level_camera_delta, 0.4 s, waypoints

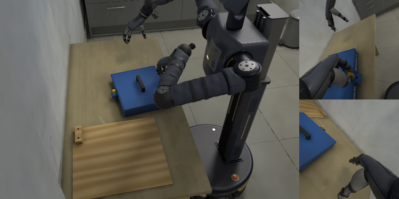R -80 877 1443, 0 100 0, -91 0 -42, 96, tips 15 -12 123, 21 102 125, 4 107 125, -13 107 121, -28 104 102. L 92 938 1195, 0 100 0, 75 0 -66, 8, tips 15 -36 125, 21 -58 125, 4 -60 125, -12 -53 122, -27 -55 109. Base. Camera 1040, 0 69 73, 100 0 0

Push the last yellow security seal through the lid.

R500500500499500500500t500500500i500504499m500501499r500500500l500499500 L501501501500500500492t500492498i500505499m500505498r500500500 B500500500
